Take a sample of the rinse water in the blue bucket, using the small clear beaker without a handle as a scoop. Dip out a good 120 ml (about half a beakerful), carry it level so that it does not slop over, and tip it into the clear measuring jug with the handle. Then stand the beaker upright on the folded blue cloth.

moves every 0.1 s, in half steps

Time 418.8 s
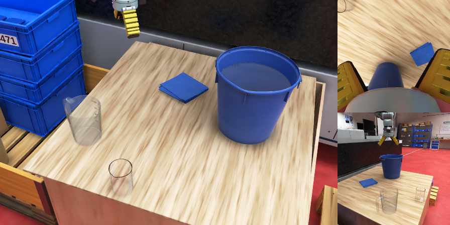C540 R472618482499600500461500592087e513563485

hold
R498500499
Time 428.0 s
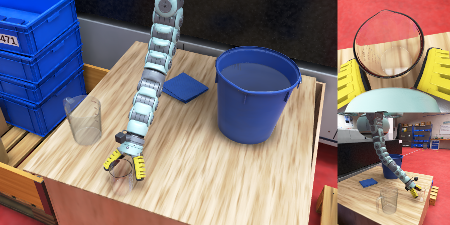C540 R471710422474564428406500534073e496652490

R500500500500500500460
R500500500501500498460
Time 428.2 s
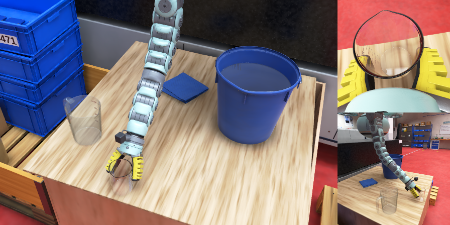C540 R471710422474564428406500534062e496652490

R500500500501500498460
R500500500500500500490
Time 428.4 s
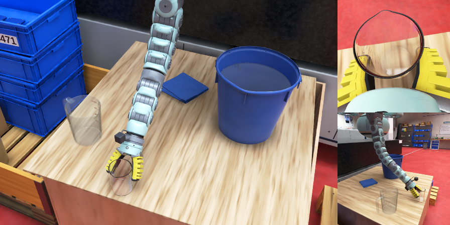C540 R471710422474564428406500534061e495652491

R500500500500500500490
R500500500500500500490
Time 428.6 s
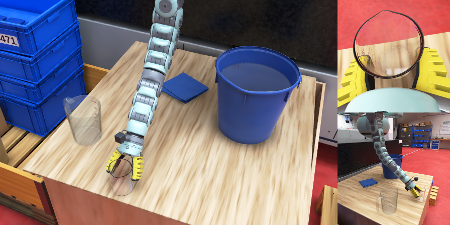C540 R471710422474564428406500534061e495652491

hold
hold
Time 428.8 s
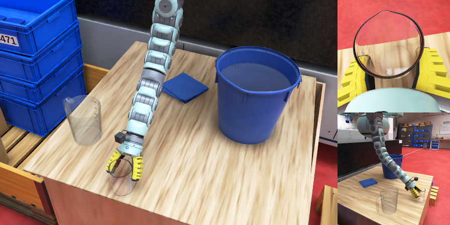C540 R471710422474564428406500534061e495652491

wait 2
R500498500
R500488500e501486498
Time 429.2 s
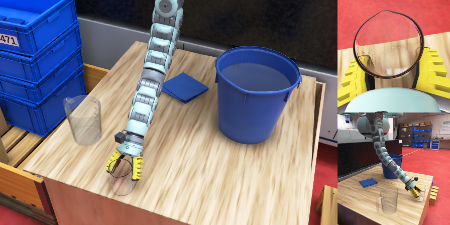C540 R471710422474564428406500534061e495652491

R500474500e501472498
R499458497e501458498
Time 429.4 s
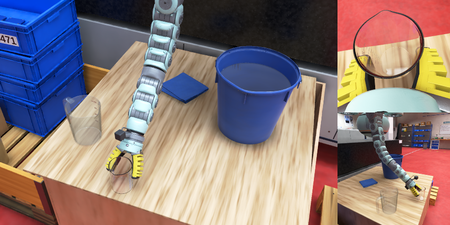C540 R471707422474564428406500534061e496649491

R498448499e499456506
R500444500e501454509
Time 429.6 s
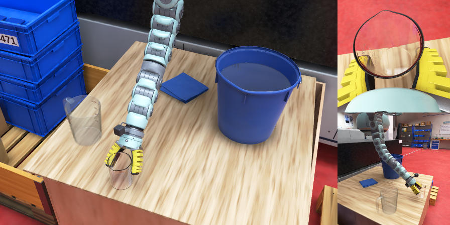C540 R471701422474565428406500534061e495645491

R500448500e500456504
R499454497e500456500
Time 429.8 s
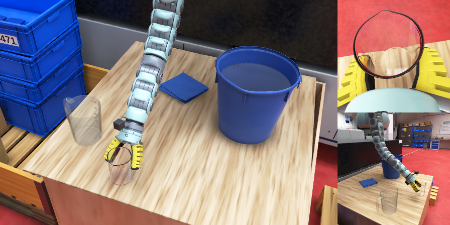C540 R471697422474565428406500534061e496640492

R499456497e500456500
R500456500e500456500
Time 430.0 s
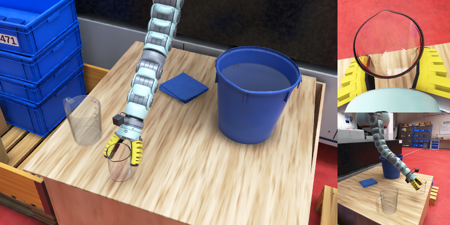C540 R471692422474564428406500534061e495636492

R500456500e500454500
R500454500e500454500
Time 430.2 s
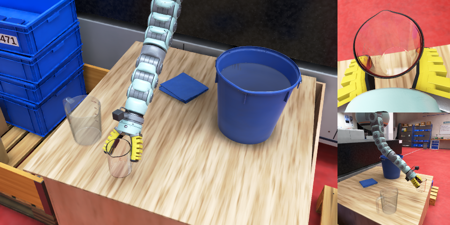C540 R471688422474564428406500534061e496631492

R501454498e500454500
R501454498e500456500
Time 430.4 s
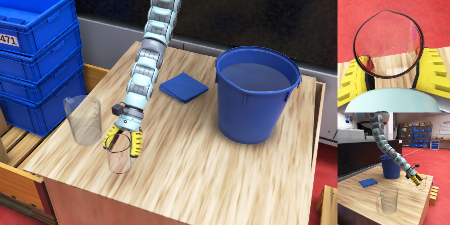C540 R471683422474564428406500534061e496627492

R500456500e500456500
R497460501e499456497
